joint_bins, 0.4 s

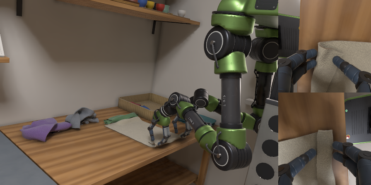R joints -44 -17 129 -31 -82 -136, 349 -46 36, 5 0 -100, -100 7 -5, 31, tips 0 -25 145, 12 23 147, -12 23 147. L joints -22 -25 135 -18 -71 -154, 359 145 36, 5 0 -100, 100 7 5, 30, tips 0 24 146, 12 -23 147, -12 -22 147. Torso joints 588. Base. Camera -286 1085 533, 63 -74 -23, -73 -67 13

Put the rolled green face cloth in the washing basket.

129 133 138 129 116 120 75 128 126 128 128 129 128 128 129 128 128 133 138 129 113 123 73 128 130 128 128 126 128 128 126 128 128 128 128 128
